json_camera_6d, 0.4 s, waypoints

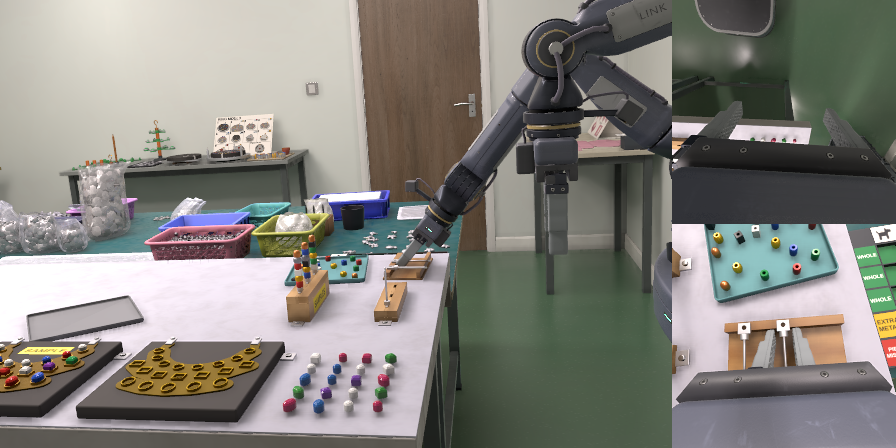R 151 80 1589, -55 76 34, 26 -23 94, 23. L 274 10 895, 8 97 21, -23 22 -95, 110. Base. Camera 1297, -8 -97 -21
{"right": {"position": [0.151, 0.080, 1.589], "rotation": [-0.792, -0.606, 0.075, 0.261, -0.225, 0.939], "gripper": 0.023}, "left": {"position": [0.274, 0.010, 0.895], "rotation": [0.969, -0.028, -0.246, -0.234, 0.221, -0.947], "gripper": 0.110}, "base": [0.000, 0.000, 0.000]}

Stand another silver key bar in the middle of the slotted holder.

{"right": {"position": [0.151, 0.074, 1.588], "rotation": [-0.791, -0.607, 0.075, 0.262, -0.225, 0.939], "gripper": 0.000}, "left": {"position": [0.274, 0.010, 0.895], "rotation": [0.969, -0.027, -0.246, -0.234, 0.220, -0.947], "gripper": 0.110}, "base": [0.000, 0.000, 0.000]}
